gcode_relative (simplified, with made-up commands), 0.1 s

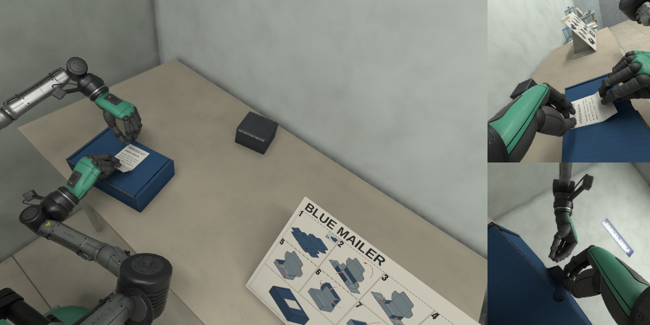R 506 91 101, 83 -21 -51, 55 17 82, 0, tips 14 41 123, 23 54 125, 5 51 125, -10 43 56, -22 42 51. L 590 122 118, -17 -24 -95, -24 95 -20, 3, tips 15 -37 125, 21 -56 125, 4 -55 125, -12 -56 122, -28 -59 109. Base. Camera 185 -399 775, 61 21 -76, 47 -88 13

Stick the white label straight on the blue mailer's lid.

T2 G91 G1 X0.1 Y-4.7 Z-6.8 A0.0 B0.0 C0.0 S2.8
